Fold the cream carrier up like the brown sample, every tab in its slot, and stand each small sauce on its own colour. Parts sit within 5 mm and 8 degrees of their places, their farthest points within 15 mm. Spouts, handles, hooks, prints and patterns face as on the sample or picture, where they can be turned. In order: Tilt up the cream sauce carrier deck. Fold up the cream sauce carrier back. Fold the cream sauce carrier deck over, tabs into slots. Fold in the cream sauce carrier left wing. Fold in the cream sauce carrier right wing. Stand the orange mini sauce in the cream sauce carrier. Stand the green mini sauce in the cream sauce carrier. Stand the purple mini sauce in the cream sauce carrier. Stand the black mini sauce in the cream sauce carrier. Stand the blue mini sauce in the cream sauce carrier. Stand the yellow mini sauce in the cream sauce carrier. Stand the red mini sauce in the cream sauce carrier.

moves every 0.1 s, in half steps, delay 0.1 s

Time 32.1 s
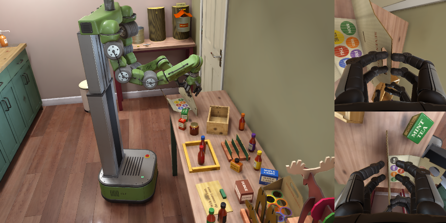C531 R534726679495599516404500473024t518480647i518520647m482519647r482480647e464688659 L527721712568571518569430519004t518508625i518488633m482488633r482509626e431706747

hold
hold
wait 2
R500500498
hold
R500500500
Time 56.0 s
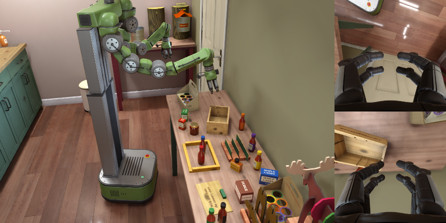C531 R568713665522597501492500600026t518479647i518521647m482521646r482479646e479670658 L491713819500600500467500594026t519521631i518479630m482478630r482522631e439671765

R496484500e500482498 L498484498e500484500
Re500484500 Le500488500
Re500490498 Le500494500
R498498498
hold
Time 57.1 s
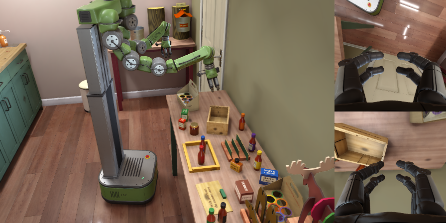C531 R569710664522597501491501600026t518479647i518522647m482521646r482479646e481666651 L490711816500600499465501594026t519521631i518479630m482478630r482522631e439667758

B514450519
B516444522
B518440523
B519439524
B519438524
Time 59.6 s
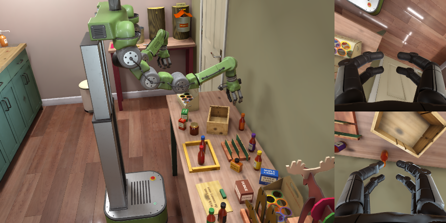C531 R594713624522597506472500596026t518479647i518522647m482521646r482479646e508666599 L486710760500600500448500586026t519521631i518479630m482478630r482522631e447667696

R530564475
R526552482
R517534489
R510516495
R504506498
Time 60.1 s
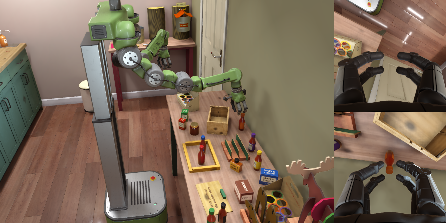C531 R602728619521598506472500596026t518479647i518522647m482521646r482479646e513664597 L487710759500600500448500586026t519521631i518479630m482478630r482522631e447667696

R500502498
R500500498
hold
hold
hold
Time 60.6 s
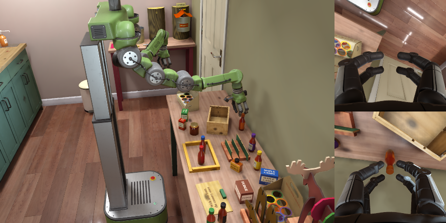C531 R603729619522597506472500596026t518479647i518522647m482521646r482479646e514663597 L486710759500600500448500586026t519521631i518479630m482478630r482522631e447667696

R496524498t500503500i500497500m500498500r500502500
R494546495t500505500i500495500m500496500r500504500
R494536495t500505500i500495500m500496500
R498512498t500505500i500495500m500496500r500504500
R498500498t500505500i500495500m500496500r500504500
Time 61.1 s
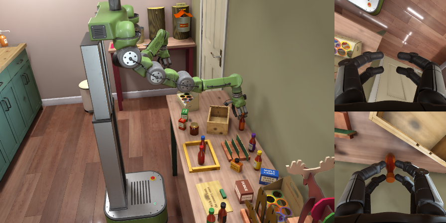C531 R603736619522597506472500596016t518485647i518516647m482518646r482482646e514664597 L486710759500600500448500586026t519521631i518479630m482478630r482522631e447667696

Rt500505500i500495500m500501500r500499500
Rt501502500i500497500m500499500r500501500
Rt501502498i500496498m500494498r500505498
Rt500505497i500491496m500488496r500511496
Rt500508496i500488494m500484494r500515494
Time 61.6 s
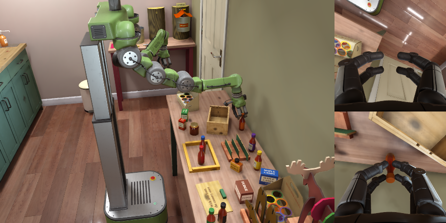C531 R602736619522597506472500596005t519490646i518511646m482517646r482483646e514664597 L486710760500600500448500586026t519521631i518479630m482478630r482522631e447667696

hold
hold
Rt500498501i500503501m500495498r500505499
R496496496t500497501i500504502m500496499r500504499
Rt500497501
R498498498t500502499i500497499m500490497r500510497
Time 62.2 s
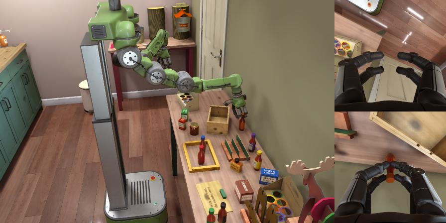C531 R602736618522597506472500596001t519491645i518508644m482517646r482483646e514664597 L486710759500600500448500586026t519521631i518479630m482478630r482522631e447667696

Rt500506498i500491496m500485494r500515495
hold
Rt500504498
R496496498t500497501i500504502m500496499r500504499
R496488498
R498474498i500504501
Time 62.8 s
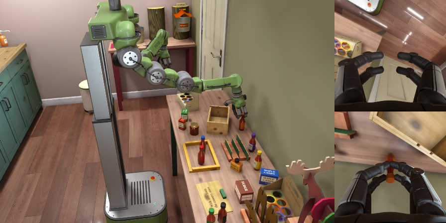C531 R602736618521597506472500596000t519492645i518507644m482517647r482483646e514664597 L486710759500600500448500586026t519521631i518479630m482478630r482522631e447667696

R498448498t500502499i500497498m500490496r500510496
R494426499t500507497i500491495m500485493r500515494
R485404509i500491496m500485494
R470394521t500504498
R444404541t500497501i500503501m500495498r500505498
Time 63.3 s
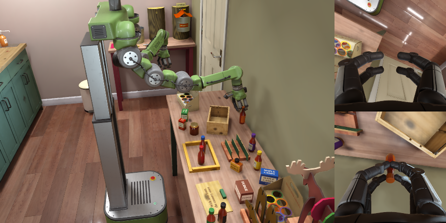C531 R601721619522597506472500596000t519493644i518506643m482516646r482483646e512664597 L486710759500600500448500586026t519521631i518479630m482478630r482522631e447667696

R421428559i500504502m500496499r500504499
R405456574
R398474581t500502499i500497499m500490496r500510496
R396484581t500506497i500491496m500485494r500515494
R395488581t500506498
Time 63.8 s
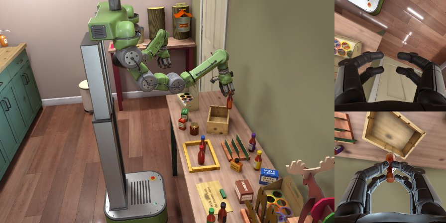C531 R581704636523597506472500596001t519491645i518508644m482517646r482483646e500669604 L486710760500600500448500586026t519521631i518479630m482478630r482522631e447667696

R395488581
R394488583t500498501i500503501m500495498r500505498
R396488581t500497501i500504502m500496499r500504499
R396488581
R396486583t500502499i500497499m500490497r500510497
